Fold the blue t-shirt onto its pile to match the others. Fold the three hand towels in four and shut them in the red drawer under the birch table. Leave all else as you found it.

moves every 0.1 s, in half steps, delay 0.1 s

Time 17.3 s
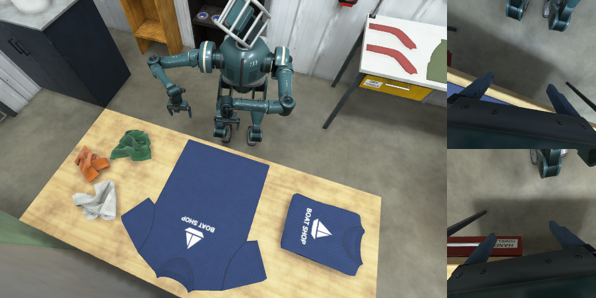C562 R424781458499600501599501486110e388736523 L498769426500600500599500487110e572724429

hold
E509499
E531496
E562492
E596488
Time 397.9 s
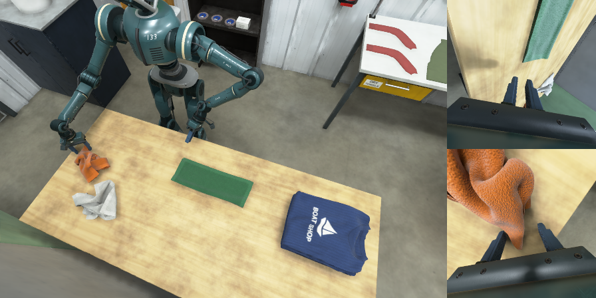C562 R286783398505599487406500467067e311718475 L443765400454567442477428435017e527682434

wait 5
R500506500501500502494
hold
hold
R497504499498502501500
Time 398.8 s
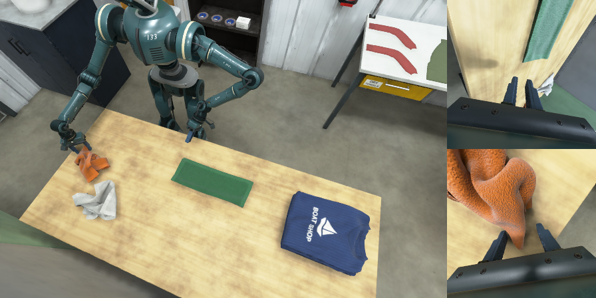C562 R287783399505599488406501467061e311718474 L443765401454567442477428435017e527682434

R497504499498502501493
hold
hold
hold
R496506497499500503493
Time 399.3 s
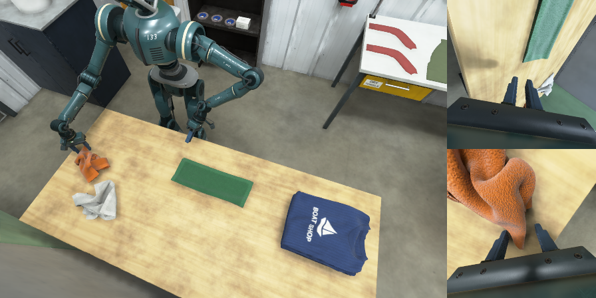C562 R287783399506599487405501468055e311718475 L443765400454567442477428435017e527682434

hold
R495504498
hold
R496504500498500501494
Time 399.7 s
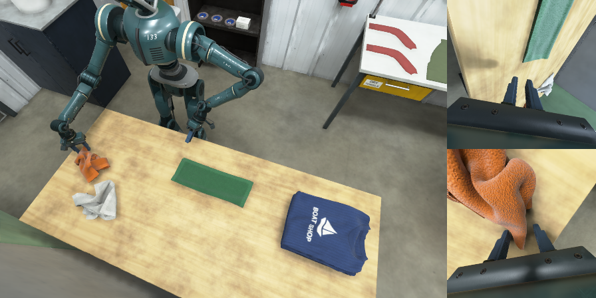C562 R287783398505599487405501468049e311718475 L443765400454567442477428435017e527682434

hold
hold
R496506500
R496506500499500503493
hold
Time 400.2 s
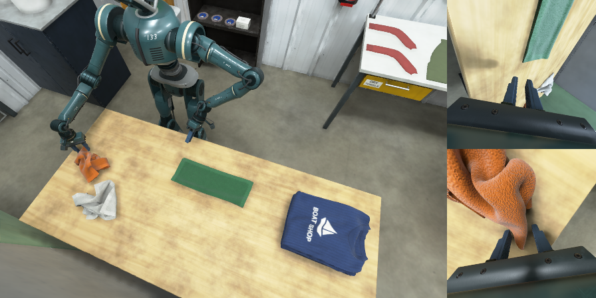C562 R287783398506599487405501468044e311718475 L443765400454567442477428435017e527682434

hold
R496504500
R496504500501500502493
hold
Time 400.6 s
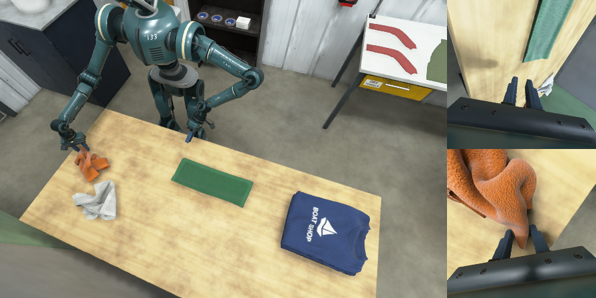C562 R287783398506599487405501467033e311718475 L443765400454567442477428435017e527682434

hold
R496504500499500503500
R496506500499500503490
R496506500499500503490
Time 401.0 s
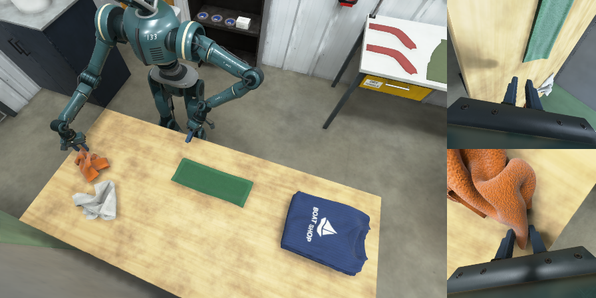C562 R287783398505599487405501467028e311718475 L443765400454567442477428435017e527682434

hold
hold
R496506500500500500495
hold
R495504498499500503500
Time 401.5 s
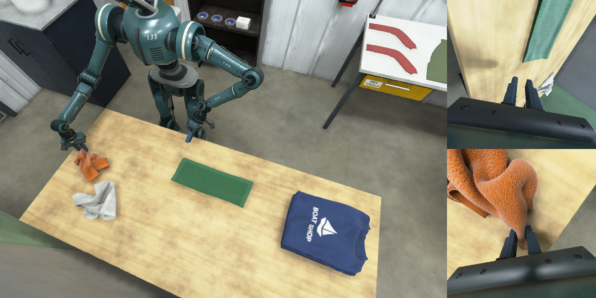C562 R287783398506599487406501467019e311718475 L443765401454567442477428435017e527682434

hold
R496504500499500503491
R496506500500500500491
R496506500498500501495
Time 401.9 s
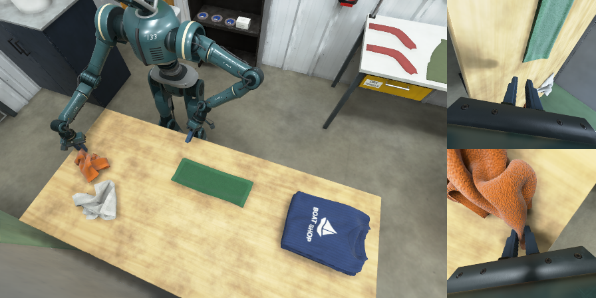C562 R287783398505599487406501467010e311718475 L443765400454567442477428435017e527682434

R496506500499500503495
hold
hold
R496504500
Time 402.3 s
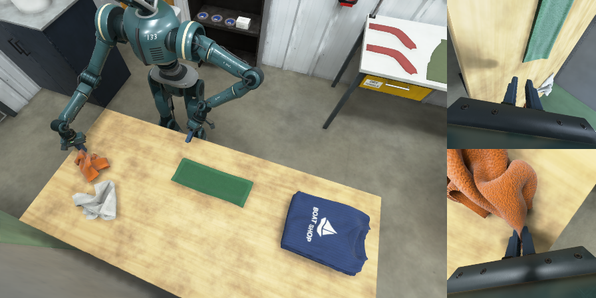C562 R287783398505599487406500467006e311718475 L443765400454567442477428435017e527682434

hold
hold
R496506500
hold
hold
R496504500
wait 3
R497492499 L498494496501500502500
R499476498 L495486494502502504500
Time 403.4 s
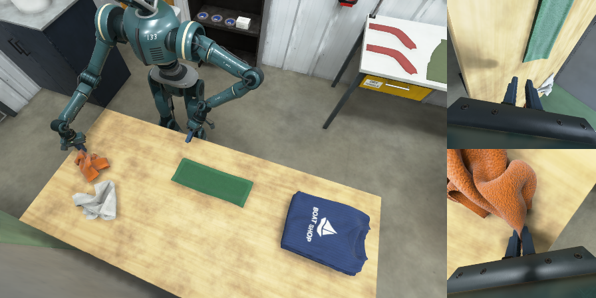C562 R287783398505599487406500467006e311718475 L443765400454567442477428435017e527682434

R503456496500502500500 L493476490502504504500
R506440495 L490468489501504506503
R509424491 L489464486502504508500
R510416493 L487464486504506509503
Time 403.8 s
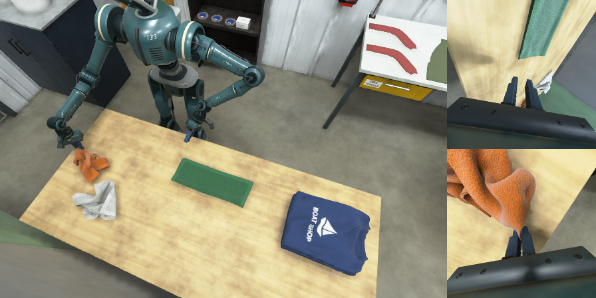C562 R287775398504599487405500468006e309717476 L442760399451566443478428434018e529679435

R513414494 L485464487505506511500
R516414492499500498500 L485466487507506514500
R519414493497500499500e482476495 L485470487510506515500
R520416495497500499500e479472497 L485474487511506514503
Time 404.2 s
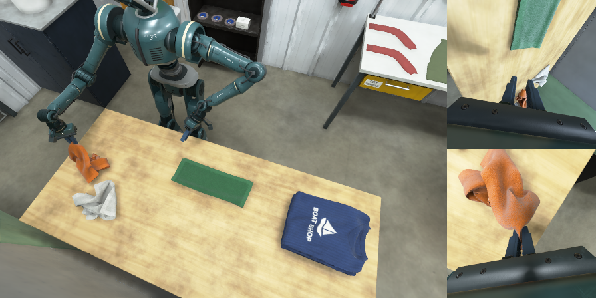C562 R290756396504599486405500468006e306714475 L438753396443564448481429432021e530675438

R522414494497500499500e473466495 L481474489512506516500
R524416495496500497500e474464492 L481478489512506516500
R529414495e476460492 L480478492512506516500
R531416496496500497500e478458491 L479478493512506516503
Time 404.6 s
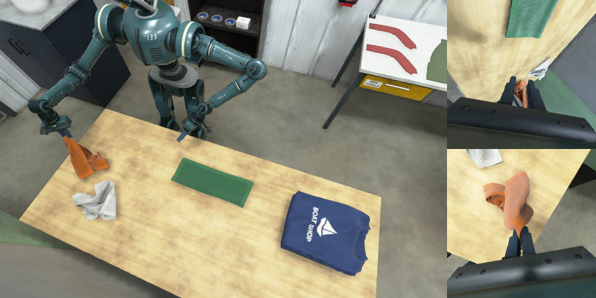C562 R294738395505599484405499468006e301707475 L435747393434561456486433427024e531673438

R531416496e477450489 L479478493512506516500
R530418497e474442492 L479478493512506516500
R531418494497500499500e473434491 L479478493512506516500
R530422497496502497500e477436493 L480480492511504514504
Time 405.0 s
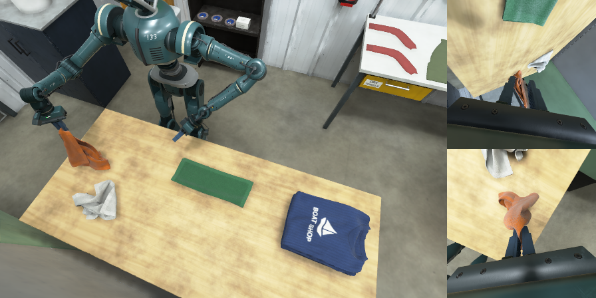C562 R301720394505598482405499467006e295697473 L430743392425556465491439422027e530672437

R528428498e481436493 L480480492511504514500
R526430499498500496500e484436494 L481482493513506514500
R528430498e488436494 L482482495513508514500
R530422499496500497500e493434490 L481478493516508515500
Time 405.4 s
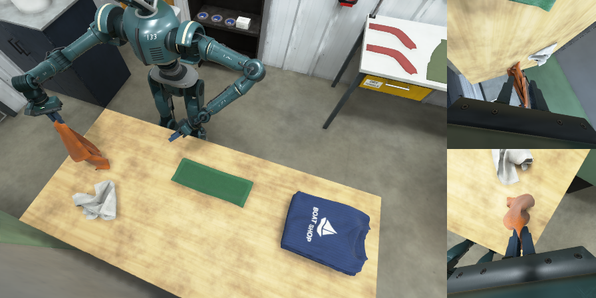C562 R307704394506598480405500468006e291683471 L426739390418550473494445417031e527669432

R533418500e495430494 L480476494519508515503
R535418503496500497500e498434492 L478476495520510515500
R537418502496500497500e505430491 L476478496520510515500
R538420504e506430495 L476478496520510515500
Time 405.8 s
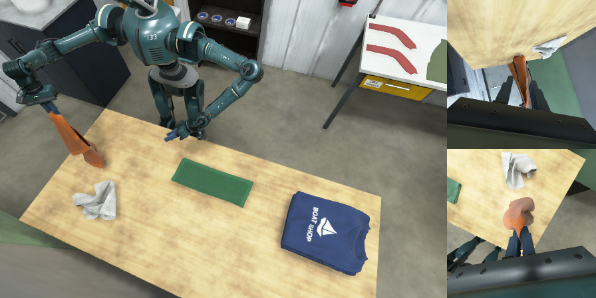C562 R314687394508597478405500468006e290668470 L422734389411543484494456411034e523665426

R539420503496500497500e510434493 L476478496519510515504e481502478
R540420505e513434496 L474478497519510515500e486512480
R540420505498500496500e517440494 L475482499520510515500e482514482
R540420505496500497500e520438495 L474480497519510515500e482514480
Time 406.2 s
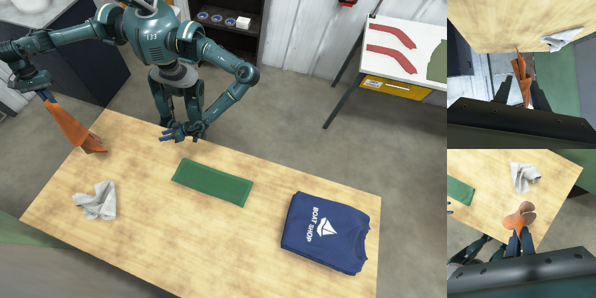C562 R322670395509597476405501468006e292654468 L416729388406535496492468406038e519664421

R542422504496500497500e524438495 L474482497519508515500e480518481
R542422504496500497500e527432500 L472486498519510515500e479522479
R542422504496500495500e530440497 L472486498518510518500e476526478
R545420505496500495500e531438500 L471486499518510518500e474528477
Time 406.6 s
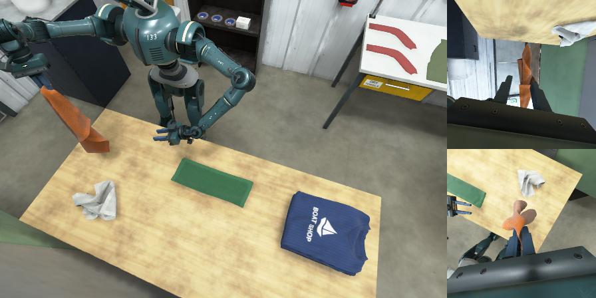C562 R331654396511596474406502467006e297641467 L411726388403524507488480403038e515668416

R546422507497500495500e537442498 L471488499519510517500e472528478
R547422506496500497500e540446496 L469488500519512517500
R546428507496500497500e540448501 L469490500517510516500
R543434506496500495500e538450504 L471490500514510515500
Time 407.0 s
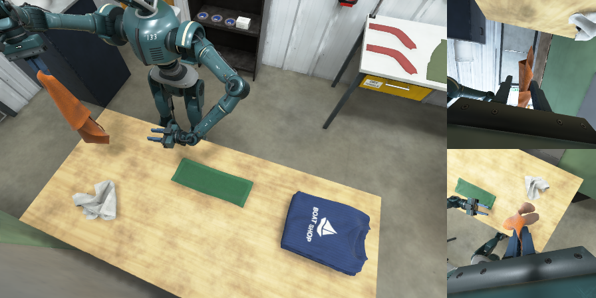C562 R340637397514595472406504467006e305629467 L404723387402509518482492402038e508673411

R534448506 L476492501512508512500
R524462504 L483496502509506509500
R516476501499500498500 L489498501507502505500
R507488501 L496500500504500503500
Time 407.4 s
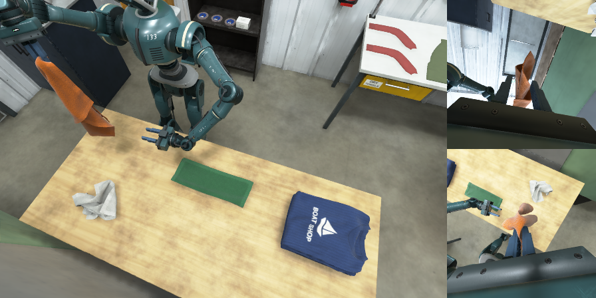C562 R348626399516594470406505467006e312620467 L399721388403498524476499403038e502677407

hold
hold
hold
hold
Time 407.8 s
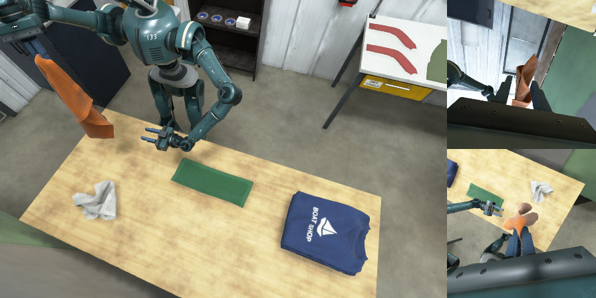C562 R349624399516594470406506467006e313620467 L398721388403497524476500403038e501677407

hold
hold
hold
hold
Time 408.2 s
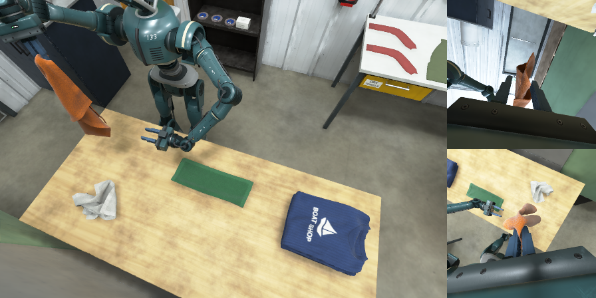C562 R349624399516594470406506467006e313620467 L399721388403497524476500403038e501677407

hold
hold
hold
hold
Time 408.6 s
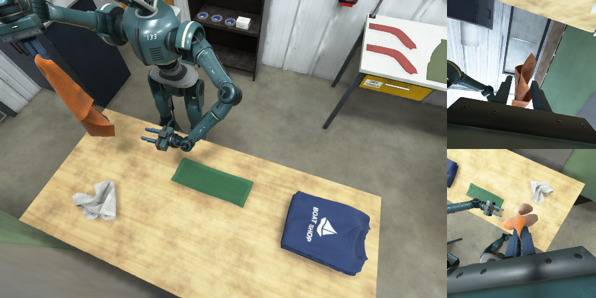C562 R349624399516594470406506467006e313620467 L399721388403497524476500403038e501677407

hold
hold
hold
hold
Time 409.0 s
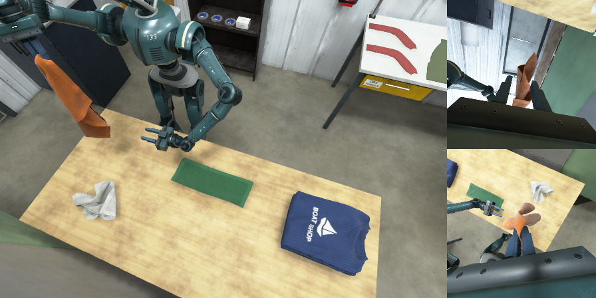C562 R349624399516594470406506467006e313620467 L399721388403497524476500403038e501677407

hold
hold
hold
hold
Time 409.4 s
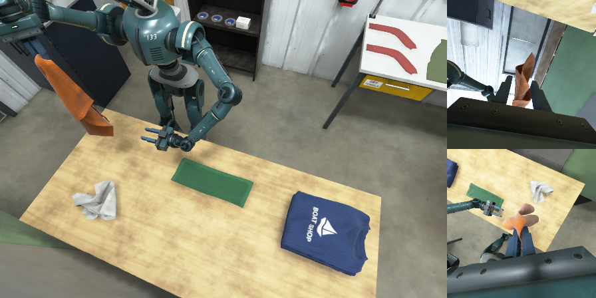C562 R349624399516594470406506467006e313620467 L399721388403497524476500403038e501677407

hold
hold
hold
hold
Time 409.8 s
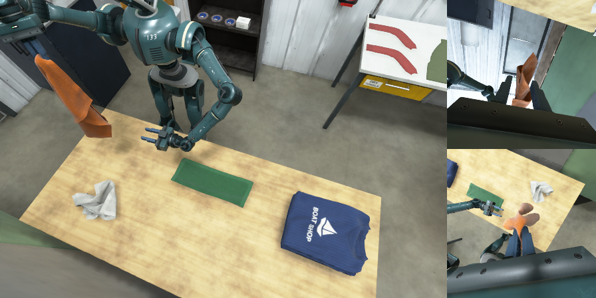C562 R349624399516594470406506467006e313620467 L399721388403497524476500403038e501677407

hold
hold
hold
hold
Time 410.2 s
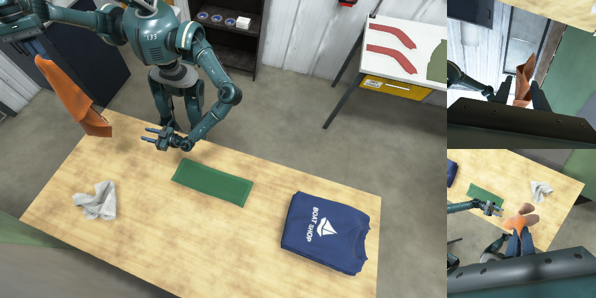C562 R349624399516594470406506467006e313620467 L399721388403497524476500403038e501677407

hold
hold
hold
hold
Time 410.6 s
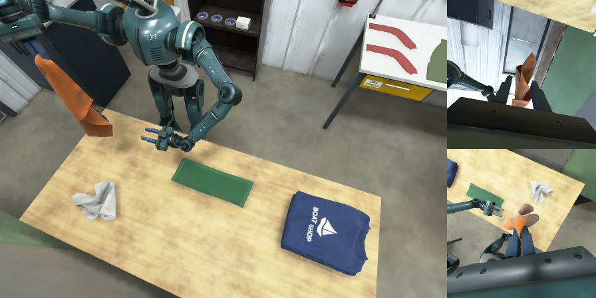C562 R349624399516594470406506467006e313620467 L399721388403497524476500403038e501677407

hold
hold
hold
hold
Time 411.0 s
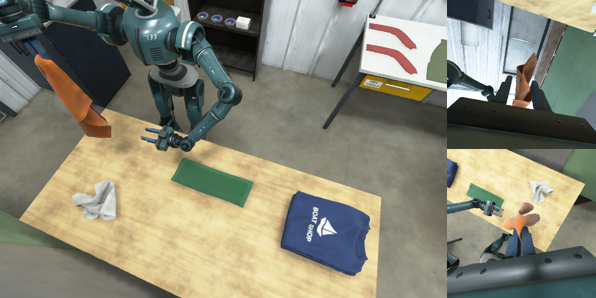C562 R349624399516594470406506467006e313620467 L399721388403497524476500403038e501677407

hold
hold
hold
hold
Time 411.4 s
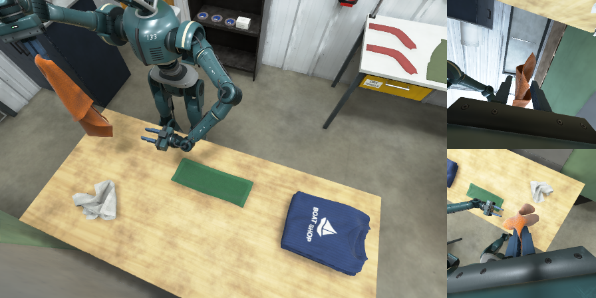C562 R349624399516594470406506467006e313620467 L399721388403497524476500403038e501677407

hold
hold
hold
L492506497501500502500
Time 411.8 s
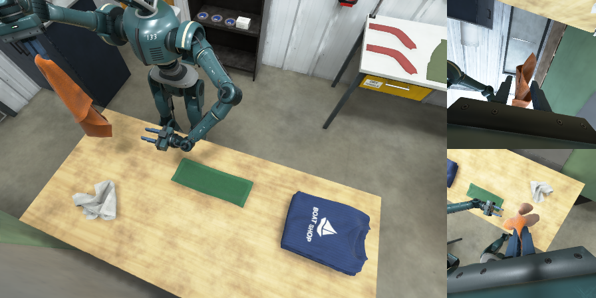C562 R349624399516594470406506467006e313620467 L399721388403497524476500403038e501677407

L482512495500502504500
L472520493501502506500
L464524491501502506500
L455526490503504507500
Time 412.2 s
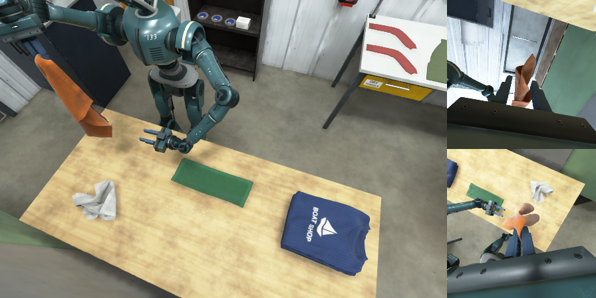C562 R349624399516594470406506467006e313620467 L395724387403494525475500403038e497680405

L450526488504504509500
L447522492503504512500
L447518496503502512500
L448514498503502510500
